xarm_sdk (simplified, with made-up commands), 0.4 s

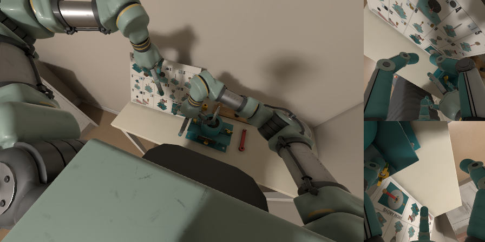R 386 132 122, -15 22 -97, -55 79 26, 127, tips 0 -75 146, 61 35 147, -61 35 147. L 471 303 300, 31 6 -95, 90 -35 28, 78, tips 0 19 146, 17 -10 147, -90 -52 134. Base. Camera 91 27 641, 49 20 -85, 37 -93 0
right.set_servo_cartesian([386.5, 132.3, 122.2, 164.9, 0.2, -145.3])
right.set_gripper_position(762)
right.move_thumb(0.0, -75.1, 145.8)
right.move_index(60.7, 35.0, 146.8)
right.move_middle(-60.6, 34.7, 147.0)
left.set_servo_cartesian([470.5, 303.3, 299.8, 163.8, -9.4, 71.7])
left.set_gripper_position(468)
left.move_thumb(0.0, 18.7, 146.2)
left.move_index(16.6, -9.7, 146.8)
left.move_middle(-89.6, -51.8, 134.4)
base.move(0.0, 0.0, 0.0)

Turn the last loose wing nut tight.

right.set_servo_cartesian([398.9, 166.5, 122.3, 164.8, -0.1, -145.4])
right.set_gripper_position(744)
right.move_thumb(0.0, -70.3, 146.3)
right.move_index(61.3, 35.2, 146.9)
right.move_middle(-61.0, 34.8, 147.0)
left.set_servo_cartesian([470.4, 304.1, 299.6, 163.7, -9.3, 71.7])
left.set_gripper_position(470)
left.move_thumb(0.0, 18.5, 145.8)
left.move_index(16.9, -9.6, 146.8)
left.move_middle(-89.9, -52.2, 134.1)
